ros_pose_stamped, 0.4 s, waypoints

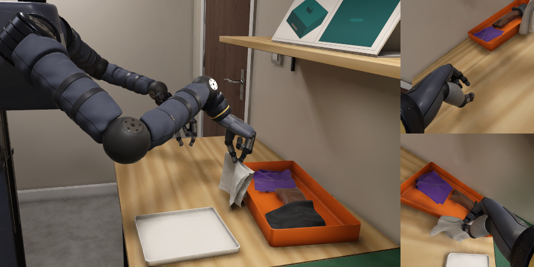R 588 -192 144, 0 0 -100, 98 -18 0, 0, tips 15 37 124, 17 51 125, 6 45 63, -10 43 56, -22 42 51. L 507 200 70, -2 -24 -97, -97 23 -4, 10, tips 15 -29 124, 16 -65 126, 6 -44 74, -10 -40 66, -22 -39 60. Base. Camera 265 -1173 520, 20 94 -28, 98 -20 2
right_pose: {position: {x: 0.5884, y: -0.1919, z: 0.1439}, orientation: {x: -0.768, y: -0.640, z: 0.003, w: 0.000}}
right_gripper: {position: 0.0000}
right_thumb: {thumb_x: 0.0148, thumb_y: 0.0366, thumb_z: 0.1240}
right_index: {index_x: 0.0166, index_y: 0.0514, index_z: 0.1250}
right_middle: {middle_x: 0.0063, middle_y: 0.0451, middle_z: 0.0631}
right_ring: {ring_x: -0.0099, ring_y: 0.0431, ring_z: 0.0561}
right_little: {little_x: -0.0219, little_y: 0.0416, little_z: 0.0511}
left_pose: {position: {x: 0.5071, y: 0.1998, z: 0.0699}, orientation: {x: 0.614, y: -0.780, z: 0.090, w: 0.082}}
left_gripper: {position: 0.0100}
left_thumb: {thumb_x: 0.0150, thumb_y: -0.0293, thumb_z: 0.1242}
left_index: {index_x: 0.0156, index_y: -0.0646, index_z: 0.1259}
left_middle: {middle_x: 0.0060, middle_y: -0.0439, middle_z: 0.0743}
left_ring: {ring_x: -0.0101, ring_y: -0.0399, ring_z: 0.0661}
left_little: {little_x: -0.0215, little_y: -0.0386, little_z: 0.0597}
base: {forward: 0.0000, left: 0.0000, turn_left: 0.000}

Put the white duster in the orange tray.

right_pose: {position: {x: 0.6807, y: -0.1974, z: 0.0938}, orientation: {x: -0.768, y: -0.641, z: 0.002, w: -0.001}}
right_thumb: {thumb_x: 0.0173, thumb_y: 0.0563, thumb_z: 0.1165}
right_index: {index_x: 0.0206, index_y: 0.0331, index_z: 0.1167}
right_middle: {middle_x: 0.0062, middle_y: 0.0451, middle_z: 0.0630}
right_ring: {ring_x: -0.0100, ring_y: 0.0433, ring_z: 0.0559}
right_little: {little_x: -0.0216, little_y: 0.0416, little_z: 0.0511}
left_pose: {position: {x: 0.5072, y: 0.1998, z: 0.0698}, orientation: {x: 0.614, y: -0.780, z: 0.090, w: 0.082}}
left_gripper: {position: 0.0101}
left_thumb: {thumb_x: 0.0150, thumb_y: -0.0294, thumb_z: 0.1242}
left_index: {index_x: 0.0155, index_y: -0.0644, index_z: 0.1259}
left_middle: {middle_x: 0.0057, middle_y: -0.0436, middle_z: 0.0737}
left_ring: {ring_x: -0.0104, ring_y: -0.0402, ring_z: 0.0656}
left_little: {little_x: -0.0212, little_y: -0.0386, little_z: 0.0599}
